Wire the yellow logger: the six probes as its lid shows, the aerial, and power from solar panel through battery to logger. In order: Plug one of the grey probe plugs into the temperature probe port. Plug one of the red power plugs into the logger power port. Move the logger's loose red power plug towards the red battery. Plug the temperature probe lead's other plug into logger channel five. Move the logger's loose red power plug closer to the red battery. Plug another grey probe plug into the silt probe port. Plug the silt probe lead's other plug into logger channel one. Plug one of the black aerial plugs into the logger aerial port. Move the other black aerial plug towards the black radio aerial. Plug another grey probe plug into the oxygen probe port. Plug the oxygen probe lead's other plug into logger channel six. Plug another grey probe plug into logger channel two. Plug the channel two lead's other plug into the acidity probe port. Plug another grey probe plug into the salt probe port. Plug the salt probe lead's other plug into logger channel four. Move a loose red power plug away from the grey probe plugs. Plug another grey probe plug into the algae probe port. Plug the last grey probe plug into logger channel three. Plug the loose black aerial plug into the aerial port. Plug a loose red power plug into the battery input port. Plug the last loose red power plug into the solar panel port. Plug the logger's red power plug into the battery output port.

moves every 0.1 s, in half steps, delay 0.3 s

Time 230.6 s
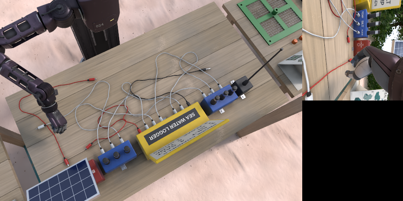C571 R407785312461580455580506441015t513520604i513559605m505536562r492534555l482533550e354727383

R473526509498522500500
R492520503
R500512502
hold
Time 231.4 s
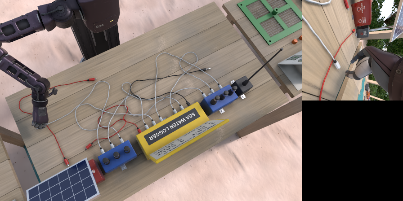C571 R386792319445579473544500410015t513520604i513559605m505536562r492534555l482533550e351727388

R504498498
hold
hold
R502500500
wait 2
R502510502i500499500
R502520502t500507499i500493499m500500499r500500499l500500499
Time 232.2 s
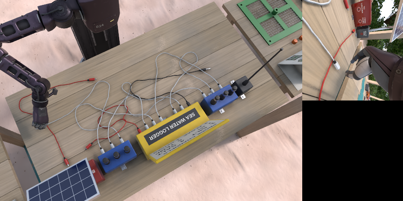C571 R387792319445579473544500410015t513520604i513559605m505536562r492534555l482533550e352727388

R500536500500502500500t500500501i500499500m500501500r499500500l501500500
R500544500t500509499i501491498m500500499r500500499l500500499
R500546500t500498500i500502500m500500501r500500501l500500501
R502536500
R502526502t500496501
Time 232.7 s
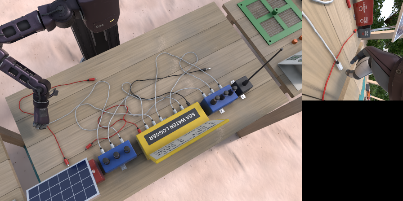C571 R387795319445579473543500410010t513523604i513555605m505536562r492534555l482533549e352728386

R502516502
hold
hold
hold
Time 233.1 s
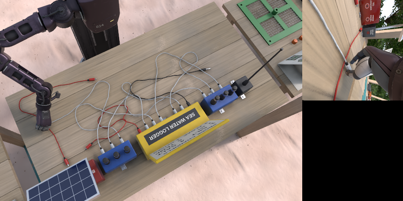C571 R386803319445579474543500410012t513522604i513556605m505536563r492534556l482533550e354730383

Rt500507500i500497501
R502500500
Ri500496500
Rt500506500i500493500
Rt500506500i500493500
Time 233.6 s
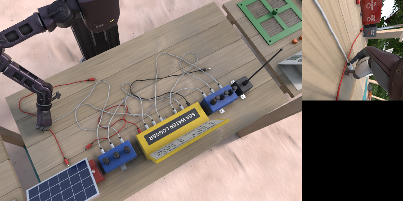C571 R386804319445579474543500410011t513522605i513557605m505536563r492534556l482533550e355730382

Rt500504500i500495500
Rt501510496i502490496m500500499r500500499l500500499
Rt502517493i503483493m500500497r500500497l501500498
R500498502t501512495i502488495
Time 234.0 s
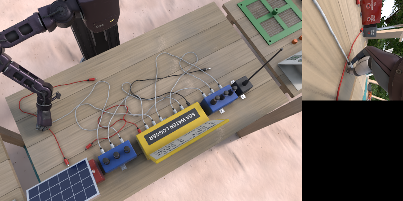C571 R387804319445579474543500410003t512529605i513552606m505536563r492534556l482533550e355730382

R500494502i502489496m500500497l501500498
R502482502m500500497r500500498l501500498
R502464500r500500498
R502446500
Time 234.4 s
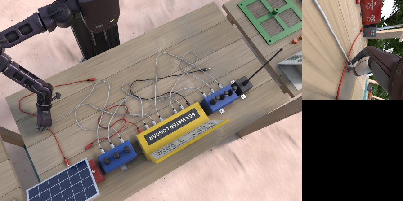C571 R386804319445579474543500410001t512530605i513551606m505536561r492534554l482533549e355730382

R502430500m500500497r500500498l500500498
R502430502
R502444500
R502466500t502511496m500500498r500500498l500500498
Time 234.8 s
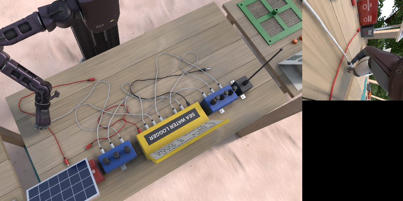C571 R386798319445579474543500410002t512530604i513551606m505537558r492534552l483533547e353728385

R502484500
hold
Rm500501498r500501499l500501499
hold
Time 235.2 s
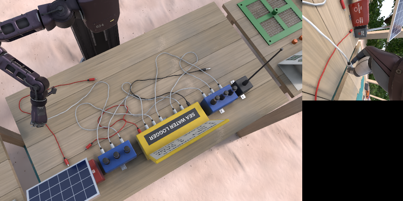C571 R386787319445579474543500410002t512530604i513551606m505537555r492533550l482533545e351726389

B500501500
B502506500
Rr499501499l500501499 B505515500
B509527500
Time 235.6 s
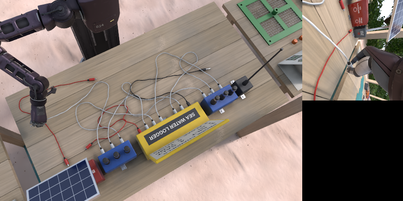C571 R386787319445579474543500410002t513530604i513551606m505538553r492534548l482534543e351726389

B513538500
B516547500
B519555500
B520560500
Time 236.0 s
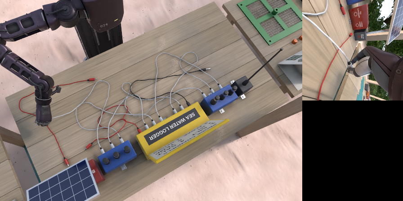C571 R394787320445579474543500410002t513530604i513551606m505538552r491535547l482535543e357726391

B521564500
B522565500
B522566500
R502500500 B521563500
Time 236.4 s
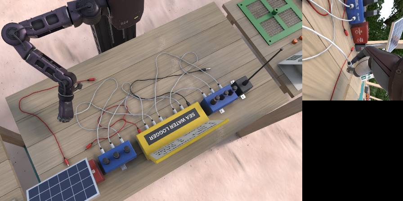C571 R418787325445579474543500410002t513530604i513551606m505538552r491535547l482535542e379726395

B520558500
B518551500
B515544500
B511534501
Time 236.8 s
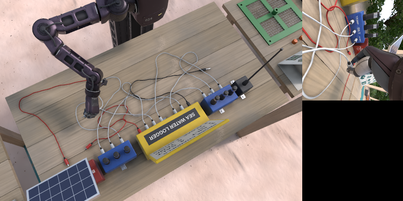C571 R446787330445579474543500410002t513530604i513551606m505538552r491535547l482535542e407726400

B507523501
B504512500
hold
hold
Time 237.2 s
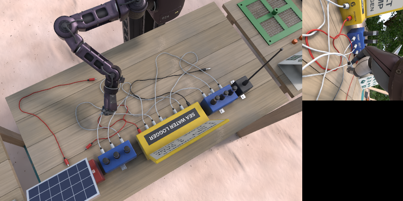C571 R464787333444579473543500410002t513530604i513551606m505538552r491535547l482535542e426726404

hold
hold
hold
hold
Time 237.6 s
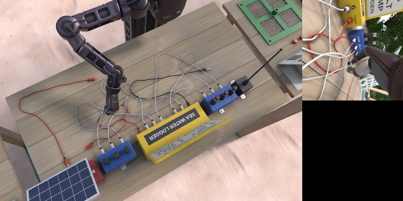C571 R465787333445579474543500410002t513530604i513551606m505538552r491535547l482535542e430726404

hold
R517498504502488500500
R537498508502474502500
R568496515504452504500
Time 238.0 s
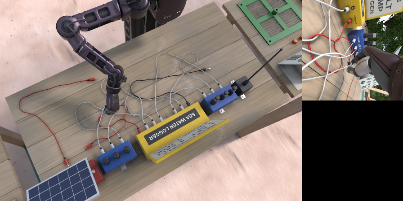C571 R465787333445579473543500410002t513530604i513551606m505538552r491535547l482535542e430726404

R594496519507432505500
R611496523507418507500t501512496i502487495r500501499
R619496522507412507500t501514495i502485494
R617496522504412504500t502517494i503483493r500501500
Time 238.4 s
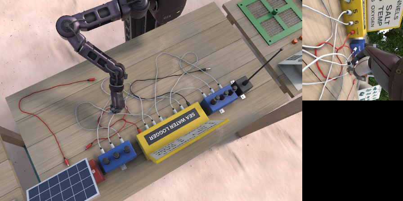C571 R474786335450579464562503421002t513530604i513551606m505538552r491535547l482535542e430726404

R615496523502414500500t502519493i503481492
R611496523500420496500t503521492i504479491
R609498521499422494500t503523490i504477489
R606498517501424492500
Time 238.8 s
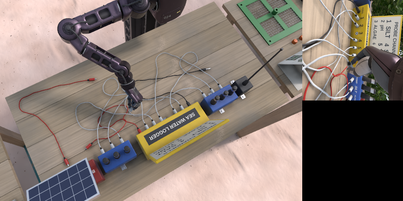C571 R497786339474579444594508468002t513530604i514551605m505538552r491536547l482535542e431726401

R602498516501426490500
R591498509501436492500
R580502500501448494500
R559506488502468496500
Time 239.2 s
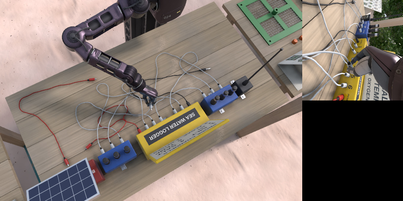C571 R518785342508579440598504519001t513530604i514551605m505538552r491536547l482535542e436729394

R540512480500482496500e533514467
R522512478e524508478
R513508485t503516494i502483493e515504486
R505504493t502510497i500489496e507500493
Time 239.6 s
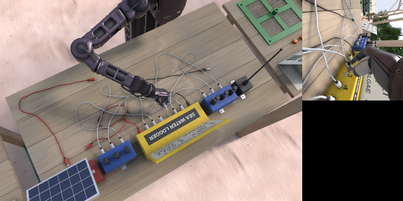C571 R533786342529579446588500547001t513530604i514551605m505538552r491536547l482535542e444734384

Re504502498
hold
hold
hold
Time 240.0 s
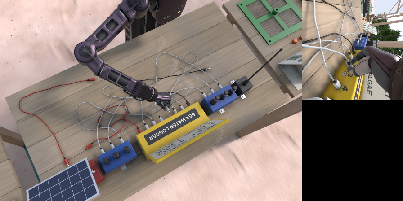C571 R535788339531579446587500549002t513529605i513551605m505538552r491536547l482535542e447735381

R502498502
R502500500
R502514496502502502500
R501530494
R503540492504504502500
R503540490502504502500
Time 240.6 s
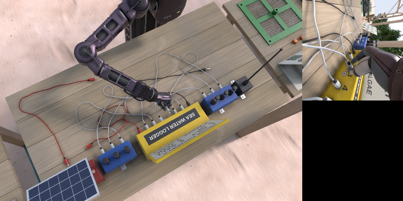C571 R535788338531579446587500549002t513529605i513551605m505538552r491536547l482535542e447735381

R505526489
R505510489
R507500491
R507498493
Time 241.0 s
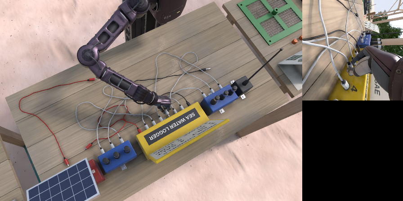C571 R535795336528580447588500547002t513529605i513551605m505538552r491536547l482535542e449738379

R507498493
R505498493
hold
R504500498
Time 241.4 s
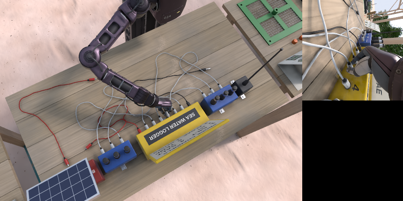C571 R536796334528580447588500547002t513529605i513551605m505538552r491536547l482535542e451739378

Rt500514495i502487496
Rt501517494i503485495
Rt501519493i503483493
R504498498t502528487i505474487m500500501l500500501
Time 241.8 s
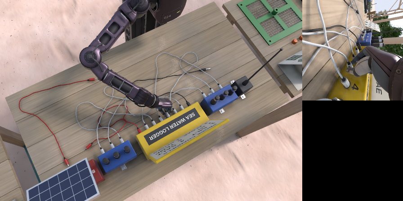C571 R537796334528580447588500547002t514529605i513551605m505538552r491536547l482535542e452739377

R505498493t504536479i507465478
R507498485t505536478
R508500481t505536478
R508498477i507465478
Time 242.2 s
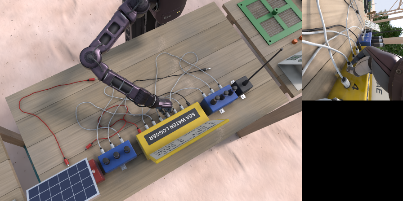C571 R537796333528580447588500547001t513530604i513550605m505538553r491536547l482535543e452739377

R510498475t504535479i508464477m500500499
R508498477
hold
R506500481
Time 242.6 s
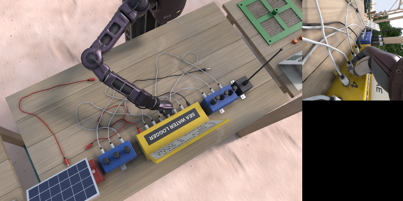C571 R538796331528580448588500547000t514532604i514551605m505538553r491536547l481535543e453740376

hold
hold
R503500494500502500500t502527486i505471485
R500498502500500500500t500510497i501489497
R500500502t500499500i500501500
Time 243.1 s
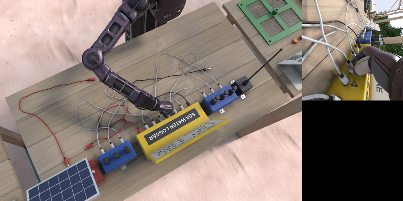C571 R538796331528581448588500548000t516532604i514552605m506538552r491536547l481535543e454741376

R500498502t500497500i500503500
R499488506t500496500i500505500
R497472510t499489500i500508499m500499504r500498502l501498502
R490454523t498491500i499506499m500499505r500499503l500499502
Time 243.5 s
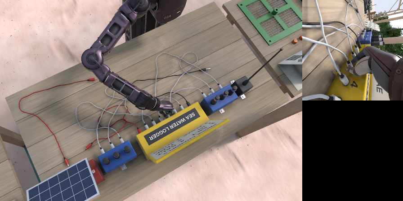C571 R538796331528581448588500548003t515530604i513553606m506538552r491536547l481535543e454740376

R485442532i499502500m500500505r500498506l501499504
R485446532i499499500m500500505l500500503
R488462525i500498500m500500505r500500503
R495482515t499500500m500500502r500500502l500500501
